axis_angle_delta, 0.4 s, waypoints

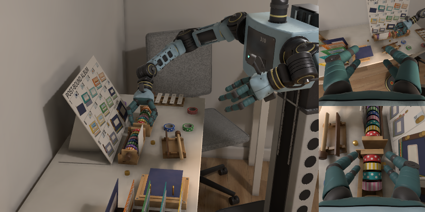R 545 -121 51, 31 66 -68, 91 -42 0, 59, tips 19 -38 131, 19 38 131, -19 37 131, -19 -37 131. L 400 329 317, 65 -54 -53, -64 -77 0, 56, tips 19 36 131, 19 -36 131, -19 -36 131, -19 36 131. Base. Camera 942 1350 814, -28 -87 -42, -95 31 0

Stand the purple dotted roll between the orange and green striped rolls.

right position: 0.0 -0.2 2.7; gripper: 5.0; thumb: 0.0 0.2 0.0; index: 0.0 -0.4 0.0; middle: 0.0 -0.4 0.0; ring: 0.0 0.4 0.0
left position: 0.0 0.0 0.0; gripper: 5.7; thumb: 0.0 0.0 0.0; index: 0.0 0.0 -0.1; middle: 0.0 0.0 0.0; ring: 0.0 -0.1 0.0
base: 0.0 0.0 0.0
